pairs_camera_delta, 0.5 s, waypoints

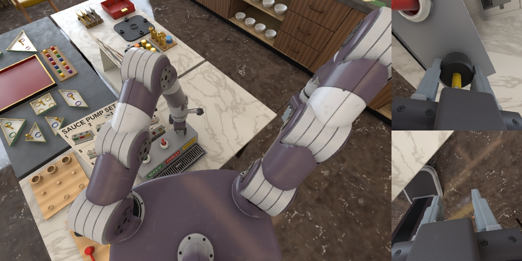R 393 -53 732, 0 47 88, 99 -14 7, 48. L -69 -4 859, -1 47 88, -1 -88 47, 50. Base. Camera 1693, 0 -47 -89

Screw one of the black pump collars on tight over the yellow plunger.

R: position x=+0 y=+0 z=+0 | L: position x=+0 y=+1 z=+2 rotation rx=-0.2 ry=+30.9 rz=+57.8 grip=-5
